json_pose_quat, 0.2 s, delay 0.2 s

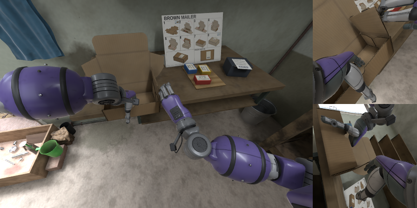R 515 -140 905, 91 -26 -32, 41 56 72, 72, tips 15 4 125, 21 92 126, 5 90 125, -13 90 122. L 524 28 840, -5 2 -100, -94 33 6, 96, tips 15 9 124, 21 -102 126, 4 -103 125, -12 -103 122. Base. Camera 180 -15 1245, 66 -13 -74, -19 -98 0
{"right": {"position": [0.515, -0.140, 0.905], "rotation": [0.561, 0.436, 0.684, 0.167], "gripper": 0.072, "thumb": [0.015, 0.004, 0.125], "index": [0.021, 0.092, 0.126], "middle": [0.005, 0.090, 0.125], "ring": [-0.013, 0.090, 0.122]}, "left": {"position": [0.524, 0.028, 0.840], "rotation": [0.016, 0.578, -0.816, -0.024], "gripper": 0.096, "thumb": [0.015, 0.009, 0.124], "index": [0.021, -0.102, 0.126], "middle": [0.004, -0.103, 0.125], "ring": [-0.012, -0.103, 0.122]}, "base": [0.000, 0.000, 0.000]}

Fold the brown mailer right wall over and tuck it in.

{"right": {"position": [0.524, -0.101, 0.913], "rotation": [0.513, 0.357, 0.775, 0.098], "gripper": 0.078, "thumb": [0.015, 0.003, 0.125], "index": [0.021, 0.094, 0.125], "middle": [0.004, 0.091, 0.125], "ring": [-0.013, 0.092, 0.122]}, "left": {"position": [0.522, 0.030, 0.829], "rotation": [0.031, 0.577, -0.815, -0.042], "index": [0.021, -0.104, 0.125], "middle": [0.004, -0.112, 0.125], "ring": [-0.012, -0.104, 0.122]}}
